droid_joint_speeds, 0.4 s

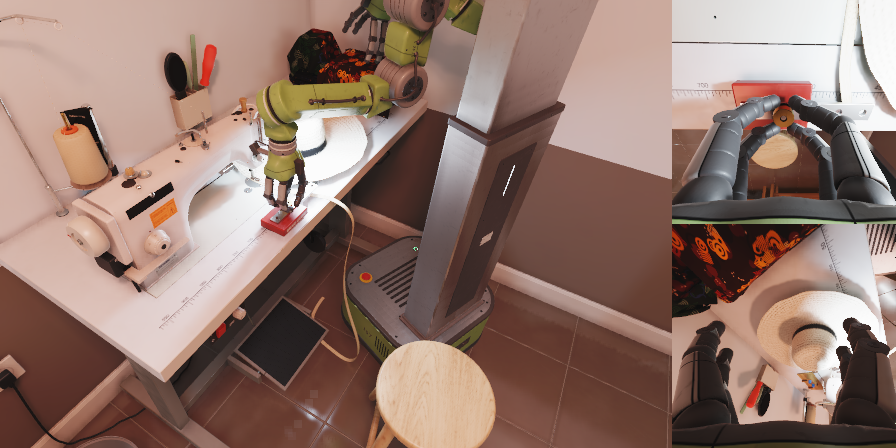R joints -38 -35 63 98 131 133 -2, 371 32 1008, 27 21 -94, -96 18 -23, 126, tips 18 -74 147, 18 74 147, -18 74 147, -18 -74 147. L joints 86 -19 11 108 136 126 161, 98 462 807, 0 -1 -100, 37 -93 0, 8, tips 19 12 147, 18 -12 147, -18 -12 147, -18 12 147. Torso joints 782. Base. Camera -578 838 1455, 58 -45 -68, -59 -81 3

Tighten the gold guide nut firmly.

[0.00, 0.00, 0.00, 0.00, 0.00, 0.00, 0.00, 0.00, 0.000, 0.000, 0.000, 0.000, 0.000, 0.000, 0.000, 0.000, 0.000, 0.000, 0.000, 0.000, -0.01, 0.01, -0.01, 0.00, -0.01, 0.01, 0.23, 0.94, 0.000, 0.000, 0.000, 0.000, 0.000, 0.000, 0.000, 0.000, 0.000, 0.000, 0.000, 0.000, 0.000, 0.000, 0.000, 0.000]
